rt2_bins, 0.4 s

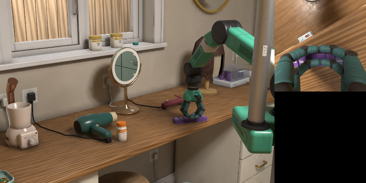R 566 283 28, -5 -2 -100, -30 95 0, 0, tips 18 -10 133, 18 6 132, -18 7 132, -18 -8 132. Camera -1181 486 642, 96 4 -26, 4 -100 0

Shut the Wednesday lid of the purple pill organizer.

0 111 123 188 128 128 128 0 128 86 134 128 173 133 128 170 133 128 86 133
